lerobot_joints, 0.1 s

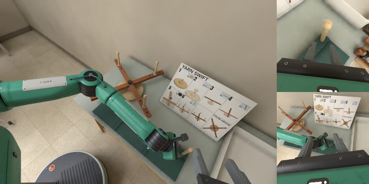R joints 70 36 -20 104 -104 99 3, 638 -230 492, 54 54 -64, 71 -71 0, 56. L joints 79 0 -95 67 -129 50 49, 734 -175 102, 55 -34 -76, -53 -85 0, 36. Torso joints 606. Base. Camera 477 -186 779, 29 50 -82, 89 -46 4
{"right_j1.pos": 70.2, "right_j2.pos": 36.3, "right_j3.pos": -20.1, "right_j4.pos": 103.5, "right_j5.pos": -104.0, "right_j6.pos": 98.7, "right_j7.pos": 3.2, "right_grip.pos": 50, "left_j1.pos": 78.8, "left_j2.pos": -0.1, "left_j3.pos": -95.5, "left_j4.pos": 67.1, "left_j5.pos": -128.7, "left_j6.pos": 50.3, "left_j7.pos": 49.5, "left_grip.pos": 32, "t1.pos": 606.0, "forward.pos": 0.0, "left.pos": 0.0, "turn_left.pos": 0.0}

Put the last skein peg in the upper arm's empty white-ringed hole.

{"right_j1.pos": 70.2, "right_j2.pos": 36.2, "right_j3.pos": -20.1, "right_j4.pos": 103.6, "right_j5.pos": -104.0, "right_j6.pos": 98.7, "right_j7.pos": 3.2, "right_grip.pos": 51, "left_j1.pos": 78.1, "left_j2.pos": -1.4, "left_j3.pos": -95.4, "left_j4.pos": 63.6, "left_j5.pos": -128.2, "left_j6.pos": 48.2, "left_j7.pos": 47.5, "left_grip.pos": 32, "t1.pos": 606.1, "forward.pos": 0.0, "left.pos": -0.1, "turn_left.pos": 0.0}
